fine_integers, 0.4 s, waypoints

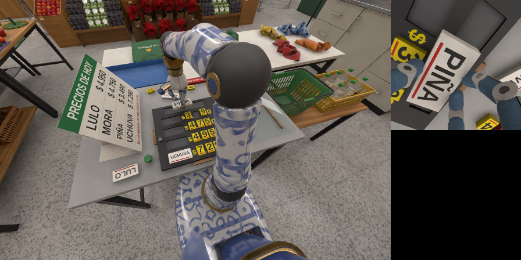R 486 56 80, 5 -3 -100, 100 5 5, 36, tips 0 -47 147, 13 8 149, -13 8 149. Base. Camera 7 130 533, 52 -17 -84, -30 -95 0
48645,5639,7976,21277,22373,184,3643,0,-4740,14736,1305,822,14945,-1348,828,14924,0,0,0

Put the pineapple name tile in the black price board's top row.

44191,12359,5416,21941,21716,127,2177,0,-3763,14616,1106,238,14779,-1218,338,14801,3,0,0
